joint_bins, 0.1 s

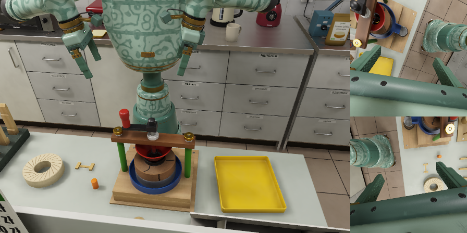R joints 83 40 -70 99 130 -113 7, 466 -146 389, 0 26 -97, 100 -1 0, 110. L joints 91 39 -79 99 131 -105 4, 465 132 395, 0 -26 -97, -100 -1 0, 110. Torso joints 465. Base. Camera 1247 108 790, -79 1 -62, 1 100 0

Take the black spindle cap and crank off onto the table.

128 127 128 127 128 128 128 255 128 128 128 127 128 128 127 255 128 130 130 128
